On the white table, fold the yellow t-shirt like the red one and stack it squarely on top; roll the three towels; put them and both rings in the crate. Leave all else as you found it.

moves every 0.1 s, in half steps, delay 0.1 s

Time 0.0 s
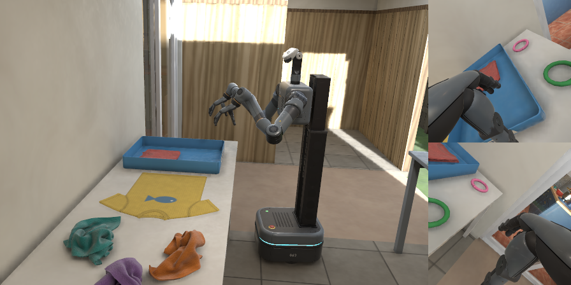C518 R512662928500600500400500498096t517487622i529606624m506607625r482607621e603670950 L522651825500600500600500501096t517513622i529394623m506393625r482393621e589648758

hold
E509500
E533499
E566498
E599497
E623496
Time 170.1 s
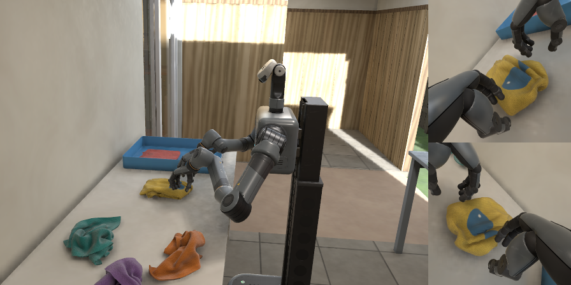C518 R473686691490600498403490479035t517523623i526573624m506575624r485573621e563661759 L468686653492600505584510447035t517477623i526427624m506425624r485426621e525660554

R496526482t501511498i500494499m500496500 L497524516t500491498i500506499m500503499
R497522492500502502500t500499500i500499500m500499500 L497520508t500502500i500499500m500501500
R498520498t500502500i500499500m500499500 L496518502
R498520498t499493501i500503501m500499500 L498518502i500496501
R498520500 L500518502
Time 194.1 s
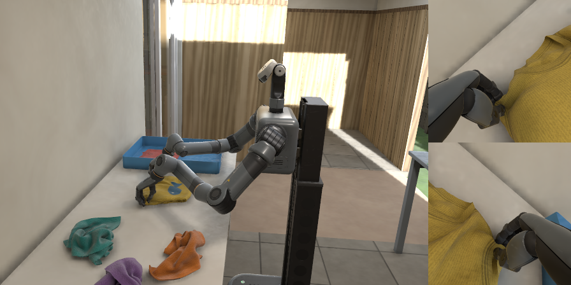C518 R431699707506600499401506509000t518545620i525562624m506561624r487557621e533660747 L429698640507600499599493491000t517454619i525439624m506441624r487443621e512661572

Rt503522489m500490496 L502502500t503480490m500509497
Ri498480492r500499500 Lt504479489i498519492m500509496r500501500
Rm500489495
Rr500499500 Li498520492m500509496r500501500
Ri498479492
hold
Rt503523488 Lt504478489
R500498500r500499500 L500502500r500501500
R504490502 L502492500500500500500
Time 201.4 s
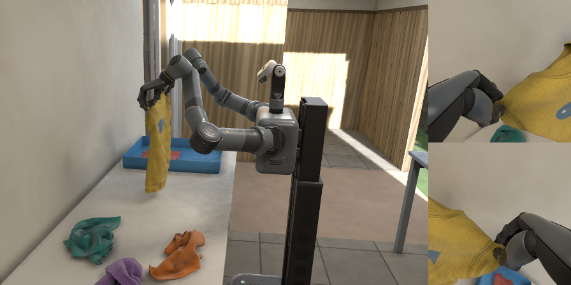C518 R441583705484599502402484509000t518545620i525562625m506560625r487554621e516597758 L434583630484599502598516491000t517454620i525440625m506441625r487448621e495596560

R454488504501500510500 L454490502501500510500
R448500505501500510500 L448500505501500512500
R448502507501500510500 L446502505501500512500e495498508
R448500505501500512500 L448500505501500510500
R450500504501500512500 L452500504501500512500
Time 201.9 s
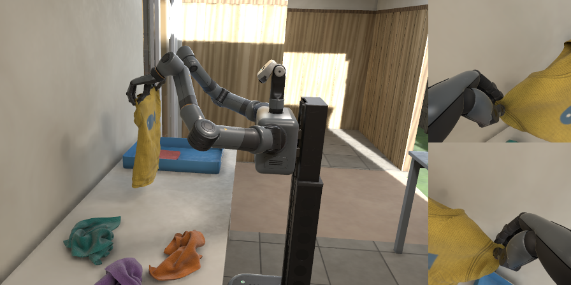C518 R429580706477597502403477509000t518545620i525562625m506560625r487554621e512596754 L422580630476597502597524491000t517454620i525440625m506441625r487448621e493594563

R450500504501500512500 L452500504501500512500e488512519
R450500504501500512500 L448502503501500510500e489514517
R448500507501500512500e484512483 L448502505501500510500e490510519
R448502507501500512500e484512483 L448502505501500512500e491506517
R450500504501500510500 L450500504501500512500
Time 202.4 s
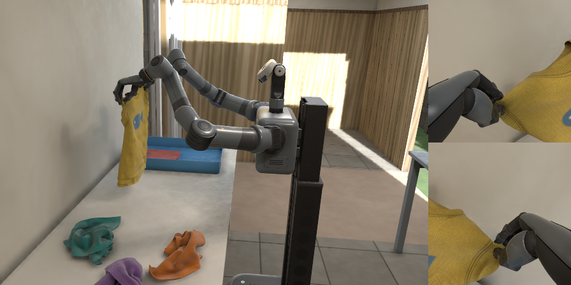C518 R414580707467594503406467508000t518545620i525562625m506560625r487554621e509598751 L408580631467595503594533491000t517454620i525440625m506441625r487448621e490596568

R450498504499500510500 L450498502501500512500
R450498504499500512500 L450500504503500512500
R450502504501500512500 L450500504503500512500
R450502506501500512500 L450500504501500512500
R448500507501500512500 L450500504501500512500
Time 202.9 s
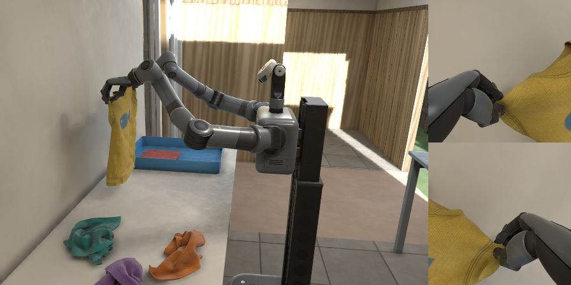C518 R400580708458591504409458508000t518545620i525562625m506560625r487554621e505599745 L393580633458591504590542492000t517453620i525440625m506441625r487448621e488597573

R450500506501500512500 L450500504501500510500
R450500504501500512500 L450500504501500510500
R450500504501502512500 L450500504501500512500
R454500504501502510500 L452500504501500512500
R472500502501500506500 L470500501
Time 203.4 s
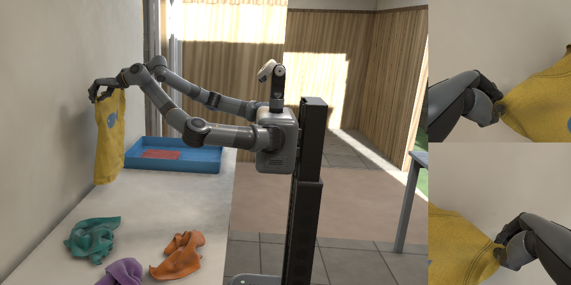C518 R386580710449586505414449508000t518545620i525562625m506560625r487554621e501599739 L379580634450586505586550492000t517453620i525440625m506441625r487448621e486597581

R490498501
hold
hold
L502498500
hold
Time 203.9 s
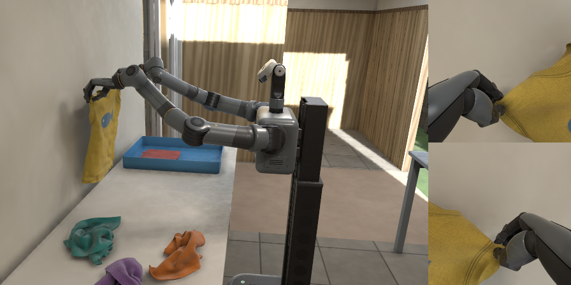C518 R382580710447585505416447508000t518545620i525562625m506560625r487554621e500599736 L375580634447585505585553492000t517453620i525440625m506441625r487448621e485597583

hold
hold
hold
hold
hold
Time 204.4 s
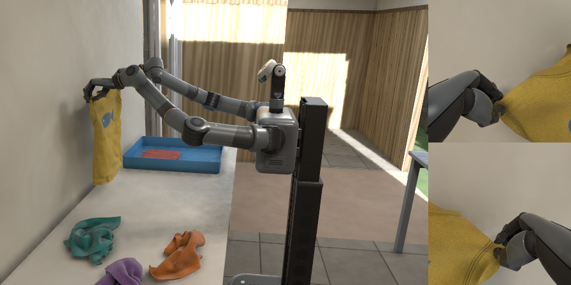C518 R382580710447585505416447508000t518545620i525562625m506560625r487554621e500599736 L375580634447585505585553492000t517453620i525440625m506441625r487448621e485597583

hold
hold
hold
hold
hold
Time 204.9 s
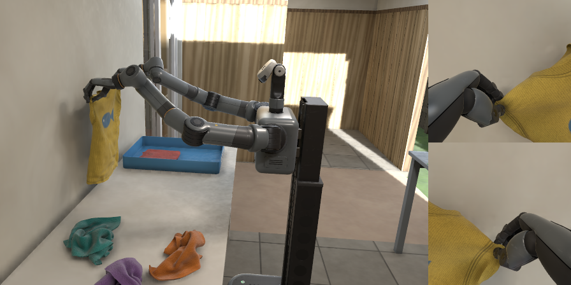C518 R382580710447585505415447508000t518545620i525562625m506560625r487554621e500599736 L375580634447585505585553492000t517453620i525440625m506441625r487448621e485597583

R502508500 L502508500
R502516500 L502516500
R502520500500500498500 L502520500500500498500
R502520500 L502520500
R504520500500500498500 L504520500500500498500
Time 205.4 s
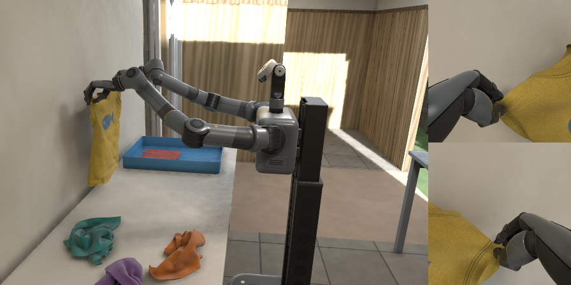C518 R382583710448585505415448508000t518545620i525562625m506560625r487554621e500600737 L376583634448585505585552492000t517453620i525440625m506441625r487448621e485599582

R504520500500500498500e505504510 L504520500500500498500e501504490
R502520500500500498500 L504520500500500498500
R502520500500500498500 L502520498500500498500
R502520500500500498500 L502520500
R506520499500500498500 L504520500500500498500
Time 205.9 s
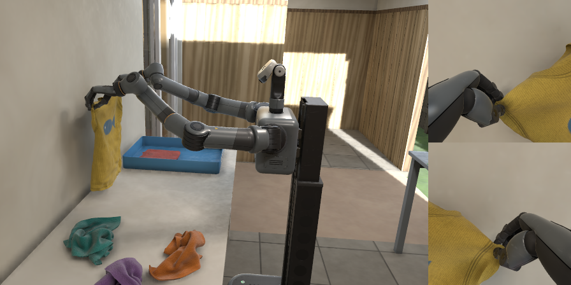C518 R383588710449586505414449508000t518545620i525562625m506560625r487554621e501603739 L376588634449586505586551492000t517453620i525440625m506441625r487448621e486601580

R518526498500500496500 L518526498500500496500
R530532499500500496500 L532532497500500496500
R538534497500500496500 L538536495500500496500
R538536497499500494500 L538534497499500494500
R536536497499500494500 L538536497499500494500
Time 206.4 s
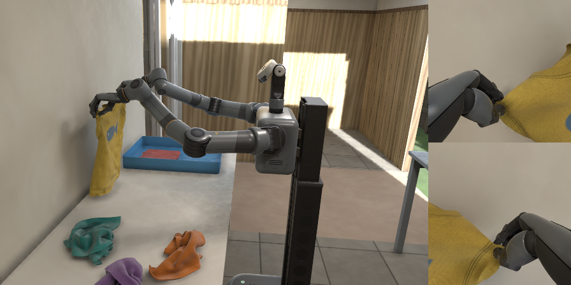C518 R388596709452587504413452508000t518545620i525561625m506560625r487554621e504608745 L382596634452587504587548492000t517453620i525440625m506441625r487448621e487606574

R536536497499500494500 L536536497499500494500
R538538497499500494500 L536538495499500494500
R538536497499500494500 L538536497499500494500
R536536497499500494500 L538536497499500494500e514512473
R536534497499500494500 L536536497499500494500
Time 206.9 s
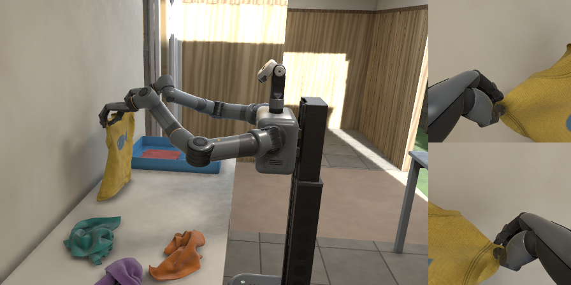C518 R399606708456590504411456508000t518545620i525561625m506560625r487554621e509614752 L392606633456590504589544492000t517453620i525440625m506441625r487448621e490612567

R536536495499500494500 L536536497499500494500
R536536497499500494500 L538538497499500494500
R536536497e522510522 L536536497499500494500
R536538497499500494500 L536534497499500494500
R538538497 L538534497499500494500
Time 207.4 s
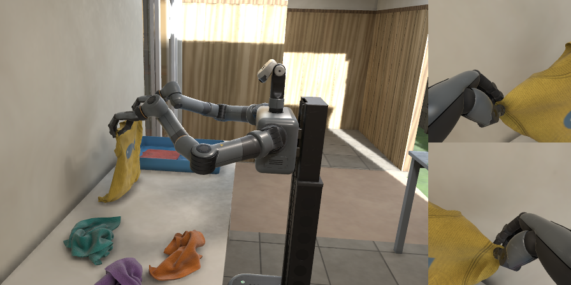C518 R408616707460592503409460509000t518545620i525561625m506560625r487554621e515618757 L402616632461592504591540492000t517453620i525440625m506441625r487448621e494617560

R538536497499500494500 L538536497
R536536495501500494500 L536538497499500494500
R536536495499500494500 L536536495e516504478
R536538497499500494500 L536536497499500494500e516508480
R536536497499500494500 L538536497499500494500e517512482
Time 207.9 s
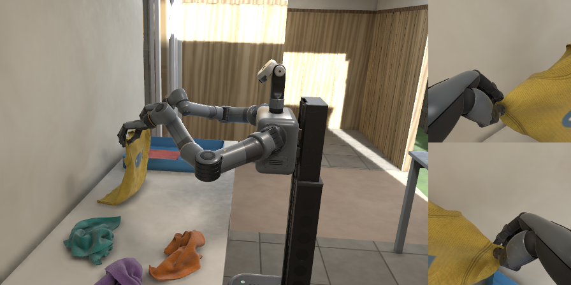C518 R418626706465593503407465509000t518545620i525561625m506560625r487554621e521622762 L412626631465593503593536492000t517453620i525440625m506441625r487448621e499620555

R536536497499498494500 L538536497499500494500
R536536497499500494500 L536536497499500494500
R536536497499500494500 L536536497499500494500
R536536497 L536538497499502494500
R538536497499500494500 L538538497499502494500
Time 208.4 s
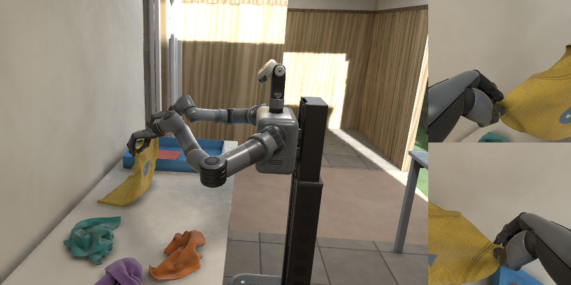C518 R428636706469595502405469509000t518545620i525561625m506560625r487554621e527626766 L422636630469595503595531492000t517453620i525440625m506441625r487448621e503624550

R536534497 L534532497500500496500
R520520498 L522520498
R506508499500500498500 L508508499500500498500
hold
hold
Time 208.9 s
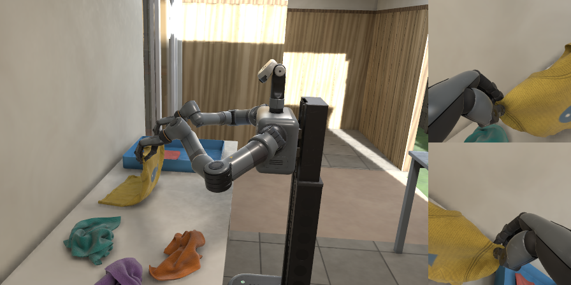C518 R435643705472596502404472509000t518545620i525561625m506560625r487554621e532628768 L429643629472596503596528491000t517453620i525440625m506441625r487448621e507627547

hold
R516514499500500498500 L516514499500500498500
R532530497500500496500 L532530497500500496500
R540538496501498494500 L538536497497502494500
R540534496501496494500e525498514 L540534496497504494500
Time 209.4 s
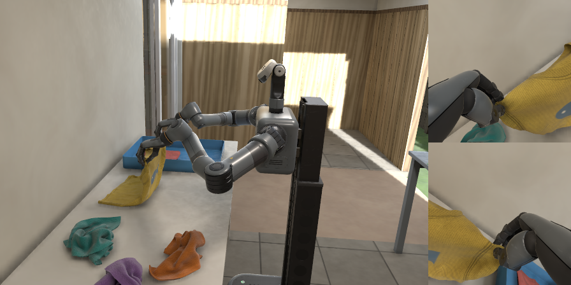C518 R438646705474596502404474509000t518545620i525561625m506560625r487554621e534629769 L432646629474596503596526491000t517454620i525440625m506441625r487448621e508628546

R538534497499496494500 L540536496499504494500e521500482
R538536497499496492500 L540536496499504492500
R540534496499496492500 L538534495499504492500
R540534496499496494500 L540534496499504494500
R538536497501496494500 L540534496499504494500
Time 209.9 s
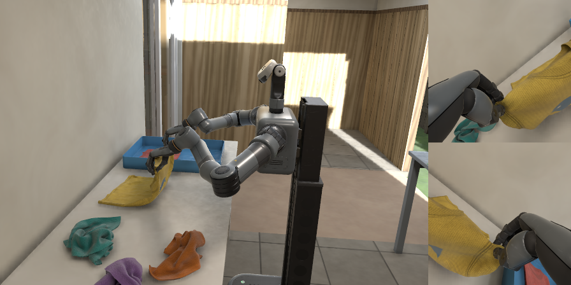C518 R449656704480598501402480505000t518545620i525561625m506560625r487554621e541629772 L442656628480598502597520487000t517454620i525440625m506441625r487448621e514629541

R538536497501496492500 L540534496497504492500
R538534497499496492500 L538534497497504492500
R538534497499496494500 L538534497499504494500
R540536496499494494500 L540534496499504494500
R540536496501494492500 L540536496499504492500
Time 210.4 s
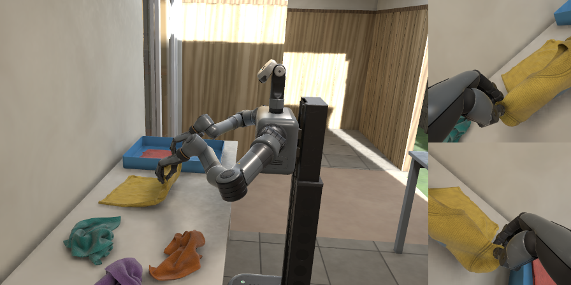C518 R460665703485599501401485502000t518545620i525561625m506560625r487554621e548630774 L453665627485599502598515484000t517454620i525440625m506441625r487448621e520631538

R540534496501496492500 L538536497499504492500
R538536495499496492500 L538536497499504494500
R537536493499494494500e539558488 L540534496497506494500
R540536494499494494500e561624458 L540534498497506492500e536544499
R540538498499496494500e576652429 L540534498499506492500e560600517
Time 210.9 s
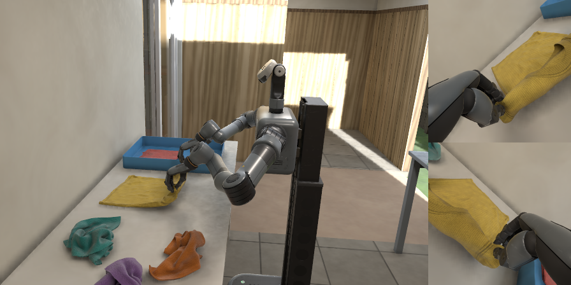C518 R470675701491600500400491497000t518545620i525561625m506560625r487554621e555635774 L464675626491600501597509480000t517454620i525440625m506441625r487448621e525632535

R540536498501498494500e578640411 L540536496499504494500e581624533
R540536498501498492500e576614401 L540536494497502494500e588614542
R540536496501496492500e574588401 L540536494497504494500e586594547
R540538496501496494500e572566405 L540536496497504494500e584574547
R538534497501496494500e564548412 L538532497497504494500e578558543
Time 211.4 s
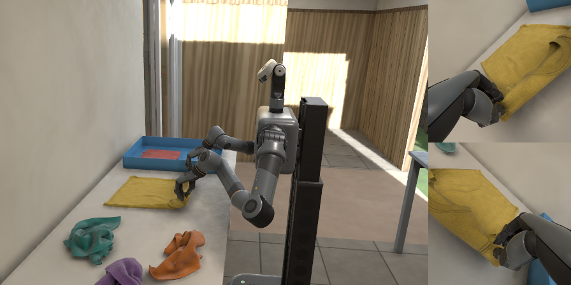C518 R481684701497600499400497494000t518545620i525561625m506560625r487554621e576668751 L474685625497600501597503475000t517454620i525440625m506441625r487448621e546660544

R532526497501496492500e549536419 L532524499497504494500e566546544
R526518496501494492500e535528425 L526518500497504492500e554540547
R524514496501494492500e528522429 L522514500497504492500e549536550
R524514498501496492500e524516436 L522512498497504492500e546530548
R524514498501496492500e521512440 L524512498497506492500e544524544
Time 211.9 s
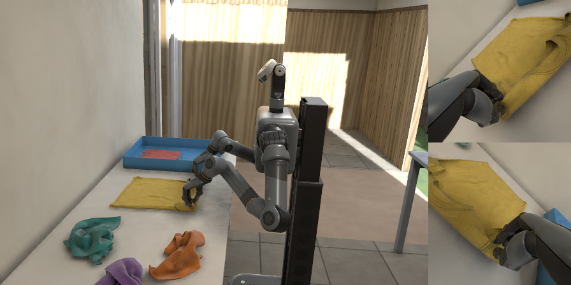C518 R490691700504600500401504489000t518545620i525561625m506560625r487554621e589678730 L483691625503600499596496472000t517454620i525440625m506441625r487448621e563672556

R524512498503496492500e519508444 L524512498497506492500e540520543
R522512496501494492500e517506448 L522512498497504494500e538516541
R522514496501494492500e518502452 L522514500497504494500e535512537
R522514498501496492500e518500458 L522514500497504492500e531510535
R522512498501496494500e515498465 L522512498497504492500e529508532
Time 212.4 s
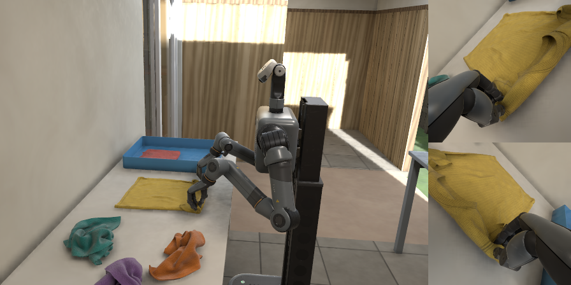C518 R496694700511599502402511485000t518545620i525561625m506560625r487554621e595680715 L489694624509599496594490468000t517454620i525440625m506441625r487448621e574677568

R514508497e510500479 L514506499e518504519
R504502498500498498500e501500492 L504502500500502498500
R500500500e498500500
hold
hold
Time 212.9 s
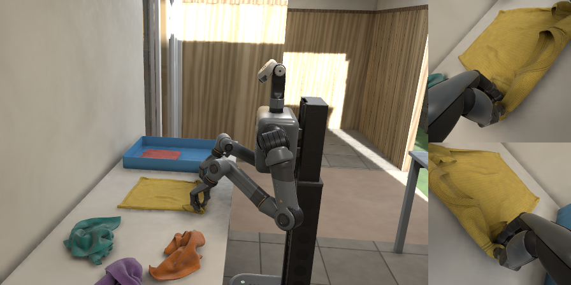C518 R499696699514599502402514483000t518545620i525561625m506560625r487554621e597679710 L492696624513599495593486466000t517454620i525440625m506441625r487448621e578678572

hold
hold
hold
R498500500
R494500501 L496500500 B498500500
R490500501 L490500501 B495500500
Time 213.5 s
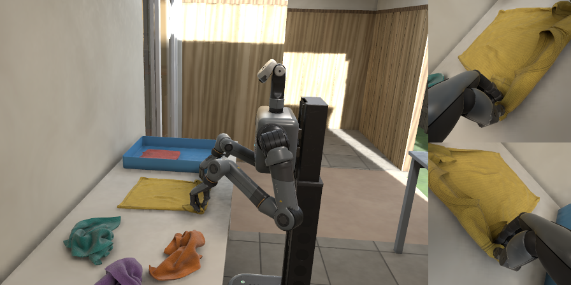C518 R499696699514599502402514483000t518545620i525561625m506560625r487554621e596679710 L492696624513599495593486466000t517454620i525440625m506441625r487448621e578678572

R486500501 L486500501 B492500500
R484500501 L484500501 B491500500
R480500504 L478500502 B489500500
R474500504 L474500502 B487500500
R472500502 L472500502 B486500501
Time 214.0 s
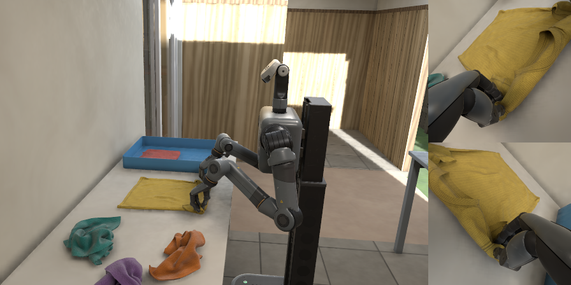C518 R499696699514599502402514483000t518545620i525561625m506560625r487554621e596681710 L492696624513599495593486466000t517454620i525440625m506441625r487448621e577679573

R472500502 L472500502 B485500501
R470500503 L470500501 B485500501
R470500503 L470500503 B484500500
R470500503 L470500503 B484500500
R470500503 L472500502 B485500500
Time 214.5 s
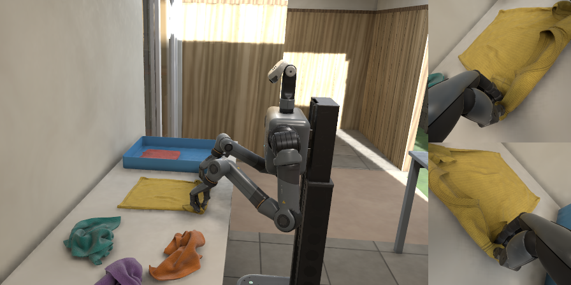C518 R499696699514599502403514483000t518545620i525561625m506560625r487554621e595683710 L492696624513599495593486466000t517454620i525440625m506441625r487448621e578681574

R474498502 L474500502 B486500500
R476500502 L476500502 B488500500
R478500504 L478500502 B489500500
R482500504 L482500502 B491500501
R486500501 L486500501 B493500501
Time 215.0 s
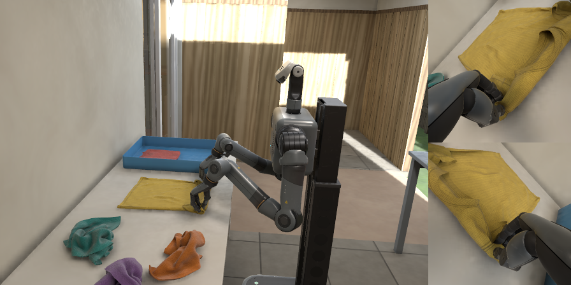C518 R499696699514599502403514483000t518545620i525561625m506560625r487554621e595684710 L493696623513599495593486466000t517454620i525440625m506441625r487448621e578681575

R492500499 L492500501 B495500500
R494502501 L494502501
hold
R500500500
hold
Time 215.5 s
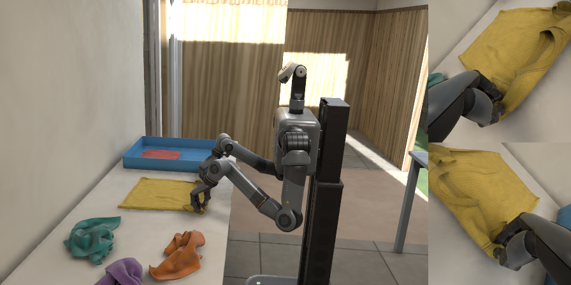C518 R499696699514599502403514482000t518545620i525561625m506560625r487554621e595684709 L493696623513599495593486466000t517454620i525440625m506441625r487448621e579681575

hold
R504500500t502521489i498481492m500490495e505500510 L504500500t504477488
R506500499500500502500t502517492i499483494m500491496e510498517 L506500499500500502500t503486494i499516494m500508497r500498500
R506500501t501511495i499486495m500493497r500501500e514498521 L506500499t501501500i499507497m500503498r499494500
R508500501500500502500t499498501i500494498m500498499r500505500e514496523 L506500499502500502500t500511503i500501499m500499499r499493500
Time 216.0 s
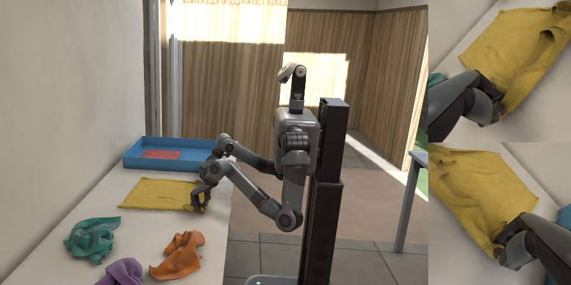C518 R500696699513599502402514483000t518545620i525561625m506560625r487554621e596683711 L493696623513599495593487466000t516454620i525440625m506441625r487448621e579681575

R508500501500500504500t499488503i500500499m500502500r499508500e514496523 L506500499502500502500t500515503i500498499m500496499r499492500
R508500499t499488503r499506500e514498521 L508500499500500504500t500513502i500497500m500497500r500496500
R508500499498500502500t499486502i500505501m500505500r499506500e511498513 L508500501t500511501i501494500m500495500r500495500
R508500499t499493501i500503501m500502500r500502500 L508500499500502502500t500504500i500497500m500498500
R510500499t500496500i500504500m500503500r500503500 L512500499t500502500i500497500m500497500r500496500
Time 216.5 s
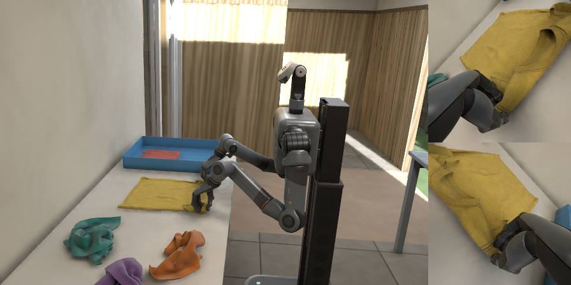C518 R502696699511599502402511483013t517532624i525562624m506562625r486562621e599683716 L495696623510599496593489466016t517470624i525438624m506438624r486438621e582681574

R516500499500498500500i500502500r500502500 L516500499500502498500t500501500i500497501m500497501r500497500
R518502498500498498500t500499500i500502500m500502500r500503500 L518500498500502498500
R518502498502498498500t500498500i500502500m500502500r500503500 L518500498500502498500t500502500i500498500m500498500r500498500
R518500496502496498500m500502500 L518500500500502498500
R520500496t500498500i500502500m500502500r500502500 L518500500500504498500t500502500i500499500m500498500r500498500
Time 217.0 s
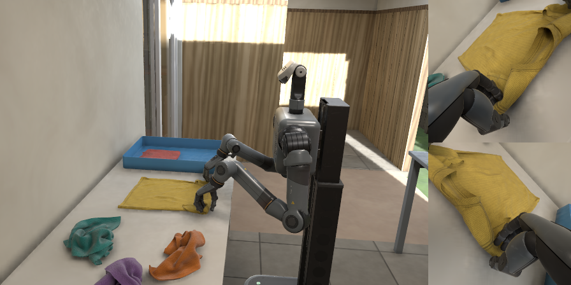C518 R506696699511599502402511481022t517528624i525566625m506566625r486566621e603682717 L499696623511599496593488464022t516472624i525434625m506434625r486434621e586681573

R518500496500498498500i500502500 L518500498i500499500
R518500498500498498500t500498500i500503500m500502500r500502500 L518500498500502498500t500502500i500498500m500498500r500498500
R518502498500496498500 L520500498498502498500
R516500499500496498500 L518498498498504498500
R508486499500496498500 L506486497500504498500
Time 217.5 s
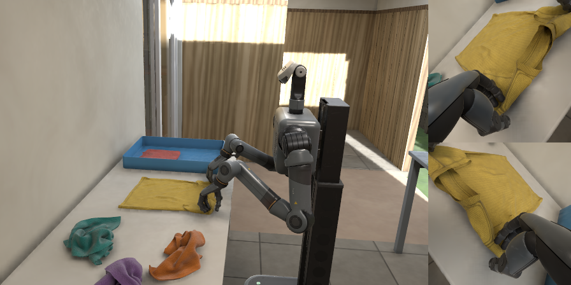C518 R511696698513599503403513479028t517525624i526570625m506569625r485569621e607681717 L504696623512599495592487462027t516475624i525431625m506431624r485431621e589680572

R498472504502496496500 L496472496500504498500
R491464507502496496500 L490464497500504498500
R488464505500496498500i500499500 L488464497500506496500
R490464505500496498500 L490464497498506496500
R492462505500496498500 L492464497498504498500
